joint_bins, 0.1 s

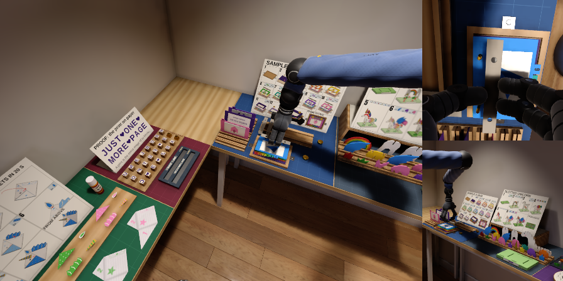R joints 93 36 -116 92 -66 1 -15, 807 -247 855, 0 0 -100, -95 33 0, 12, tips 0 -18 159, 15 16 160, -15 16 160. Torso joints 775. Base. Camera 136 1 1588, 65 6 -75, 9 -100 0

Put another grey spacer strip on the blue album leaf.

129 125 125 124 128 131 127 0 128 128 128 128 128 128 128 128 128 128 128 128 128
